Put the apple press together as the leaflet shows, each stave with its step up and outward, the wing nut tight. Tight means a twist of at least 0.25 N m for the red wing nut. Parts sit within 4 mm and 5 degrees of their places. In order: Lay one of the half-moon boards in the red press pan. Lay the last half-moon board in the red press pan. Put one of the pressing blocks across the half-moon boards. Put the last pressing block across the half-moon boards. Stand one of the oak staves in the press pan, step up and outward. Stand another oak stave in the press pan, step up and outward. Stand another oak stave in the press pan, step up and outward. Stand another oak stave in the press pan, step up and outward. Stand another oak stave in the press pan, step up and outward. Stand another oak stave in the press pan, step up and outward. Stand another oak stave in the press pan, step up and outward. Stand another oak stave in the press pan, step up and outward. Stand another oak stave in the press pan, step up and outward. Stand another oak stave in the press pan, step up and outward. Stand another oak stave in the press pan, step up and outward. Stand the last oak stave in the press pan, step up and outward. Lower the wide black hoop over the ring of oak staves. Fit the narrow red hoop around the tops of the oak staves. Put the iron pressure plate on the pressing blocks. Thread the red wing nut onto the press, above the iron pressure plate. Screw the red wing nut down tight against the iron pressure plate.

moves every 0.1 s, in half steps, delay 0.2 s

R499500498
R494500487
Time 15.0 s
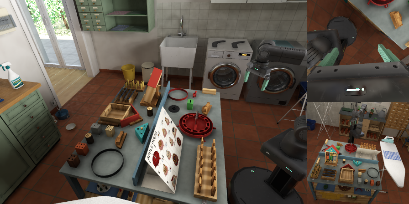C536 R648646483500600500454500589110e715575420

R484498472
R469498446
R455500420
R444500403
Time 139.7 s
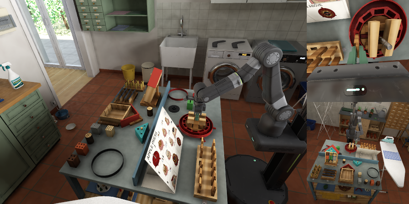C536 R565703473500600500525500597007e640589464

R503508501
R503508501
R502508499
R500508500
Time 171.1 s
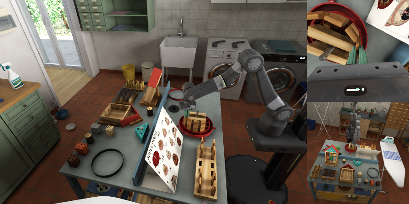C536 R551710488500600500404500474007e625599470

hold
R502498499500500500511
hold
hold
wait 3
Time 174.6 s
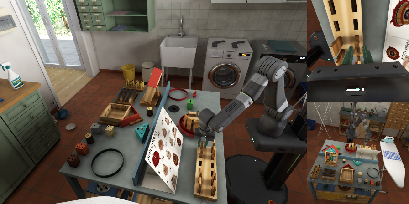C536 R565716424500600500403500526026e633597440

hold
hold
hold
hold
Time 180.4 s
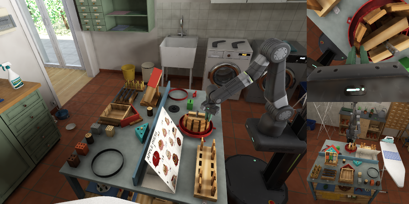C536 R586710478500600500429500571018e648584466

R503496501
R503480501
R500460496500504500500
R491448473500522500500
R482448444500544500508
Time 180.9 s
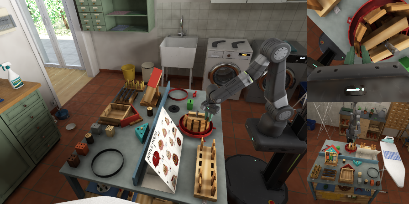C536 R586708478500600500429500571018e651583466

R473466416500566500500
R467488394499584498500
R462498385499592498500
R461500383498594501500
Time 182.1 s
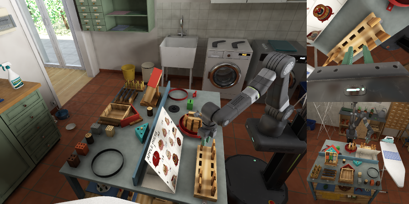C536 R564699411501600500587499549026e639595436

R468516402498580501500
R475530421498566501500
R487538455498540501500
R495540485
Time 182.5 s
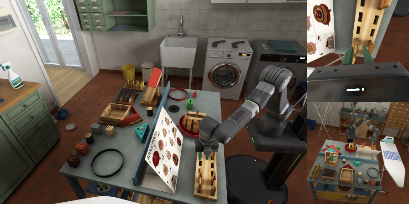C536 R556701388501600500599499486026e632606423

R501524502
R502508504500500500500
hold
hold
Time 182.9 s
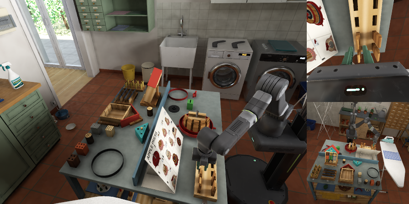C536 R555708384500600499597499475026e630609421

hold
hold
R502496504
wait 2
R504498503
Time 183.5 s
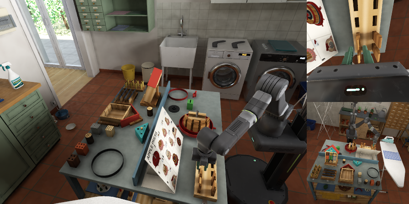C536 R555708384501600499597499475026e629609421

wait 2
R502518504
R502536504501500502500
R502540504
R504532503
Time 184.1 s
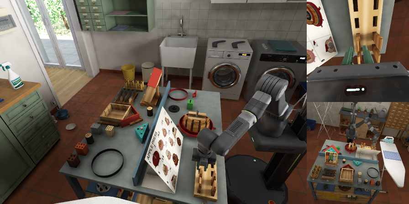C536 R555712384500600500597500475026e629610420

R502522504
R501508502498502501474
hold
hold
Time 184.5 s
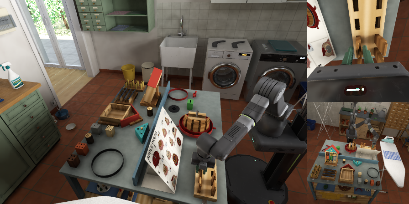C536 R555718384500600500597500474026e627612419

hold
hold
hold
R504494503
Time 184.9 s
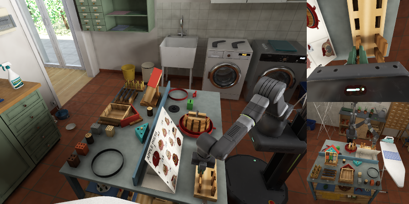C536 R555717384500600499597500474007e627612419

R504476503
R503452501
R501422502
R501398502
R504386503
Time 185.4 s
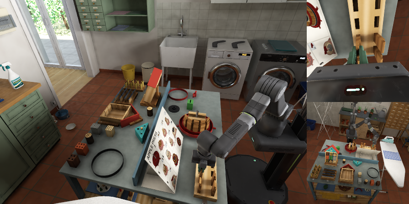C536 R555710384500600499597500474007e630608422

R504386505502498499500
R503388510502492499500
R501394524500482500500
R499424563500452500500
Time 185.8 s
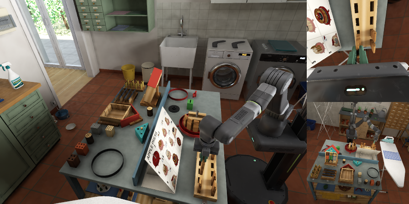C536 R555686385500600500597500476007e636601426

R499458600500422500500
R498482621500408500500
R499492627501402502500
R497498628503400501500
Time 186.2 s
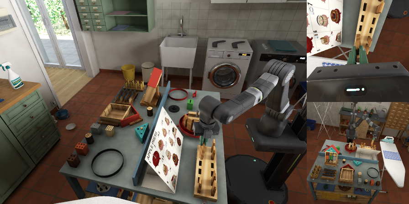C536 R554671401500600499598501519007e640594437

R497500628502400499500
R499500627502400499500
R499498627501398502500
R499498627501398502500
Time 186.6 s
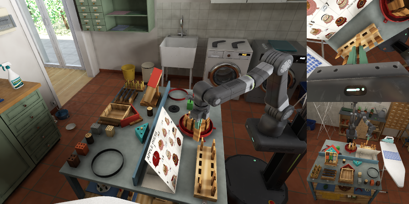C536 R553672429500600499557501582007e642589449

R497498628503400501500
R496498626503400501500
R496498626503398501500
R497498628503398501500
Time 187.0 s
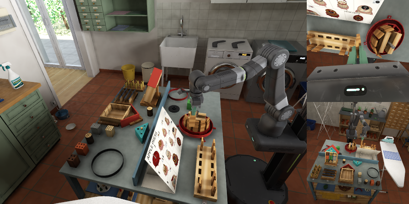C536 R552671458499600499483501599007e642588460

R498502625502400499500
R497512619502406499500
R498528606501414502500
R498558570501442502500
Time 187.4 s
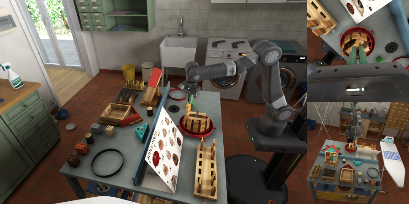C536 R551672486500600499419500559007e638589470

R500586531503474501500
R502598508503490501500
R502594499
R502576499
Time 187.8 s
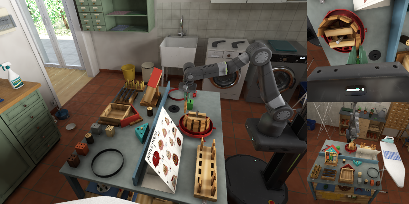C536 R551687499500600500404500526007e632593475

R502554499
R502526499
R504506498
hold
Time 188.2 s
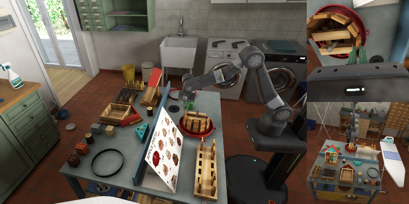C536 R551703499499600500403499526007e627597475

hold
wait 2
R501498497
hold
R501500497
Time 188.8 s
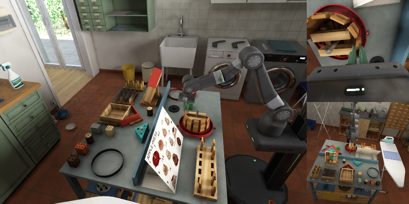C536 R551703499499600500403499526007e627597475

hold
hold
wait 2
R499502503
R499506503499500498500
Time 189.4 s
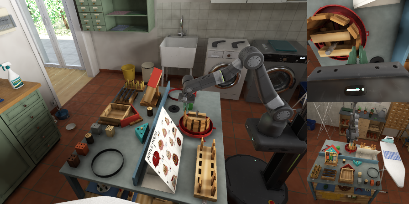C536 R551703498499600500403499526007e627597475

R500508500
R502508499
R503510501
R502510499
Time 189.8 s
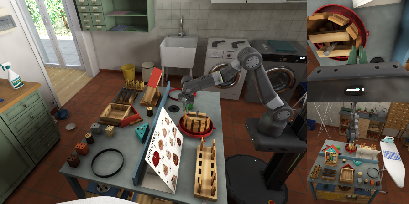C536 R550705499500600500403500526007e626598475

R502510499
R502510499
R502510499
R502508499
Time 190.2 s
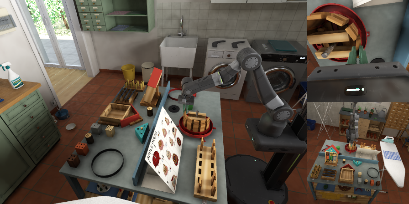C536 R550708499500600500403500526007e625599475

R502508499
R502508499
R502508499
R502504499
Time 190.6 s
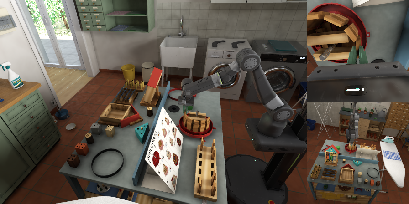C536 R550710499500600500403500526007e624600475

hold
hold
R502500499500500500511
hold
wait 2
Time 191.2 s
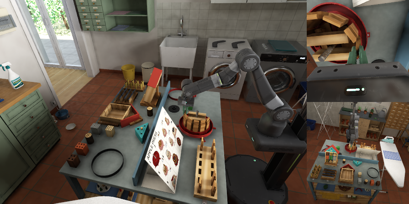C536 R550710499500600500403500526007e623600475

R503488501
R502468499
R501450484501512502500
R502444454501532502500
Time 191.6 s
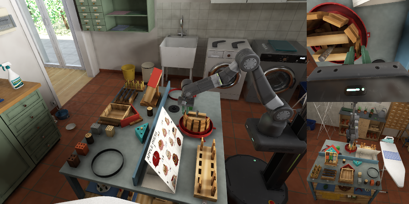C536 R550709499500600500403500526018e625599475

R502456421500552500508
R502480394500572500500
R503496381500584500500
R503500377498586501500
